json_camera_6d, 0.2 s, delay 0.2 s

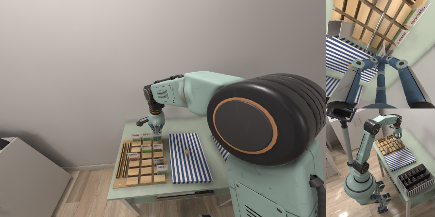R -35 126 608, 0 77 64, -7 -64 76, 0, tips 0 -8 146, 6 4 146, -6 5 146. Base. Camera 622, 0 -77 -64
{"arm": {"position": [-0.035, 0.126, 0.608], "rotation": [-0.997, 0.045, -0.057, -0.073, -0.642, 0.763], "gripper": 0.000, "thumb": [0.000, -0.008, 0.146], "index": [0.006, 0.004, 0.146], "middle": [-0.006, 0.005, 0.146]}, "base": [0.000, 0.000, 0.000]}

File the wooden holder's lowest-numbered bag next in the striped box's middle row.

{"arm": {"position": [0.024, 0.065, 0.555], "rotation": [-0.997, 0.047, -0.056, -0.073, -0.640, 0.765], "gripper": 0.000, "thumb": [0.000, 0.001, 0.142], "index": [-0.003, -0.002, 0.140], "middle": [0.002, -0.003, 0.140]}, "base": [0.000, 0.000, 0.000]}
